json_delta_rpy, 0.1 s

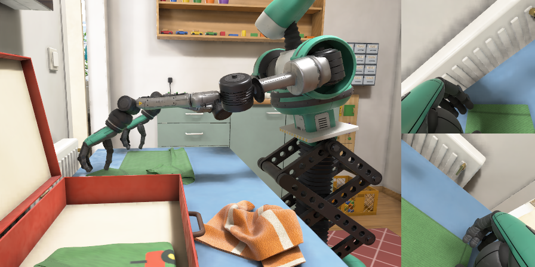R 692 -163 32, 0 0 -100, 100 1 0, 35, tips 15 22 124, 21 71 125, 4 72 125, -12 72 121, -28 74 109. L 780 147 33, 0 0 -100, -100 -1 0, 35, tips 15 -22 125, 21 -72 125, 4 -72 125, -12 -72 121, -28 -74 109. Base. Camera 579 1138 304, -12 -98 -17, -99 13 1

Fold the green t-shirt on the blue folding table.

{"right": {"position": {"x": -0.1, "y": -0.1, "z": -4.2}}, "left": {"position": {"x": 0.0, "y": -0.1, "z": -4.6}}}
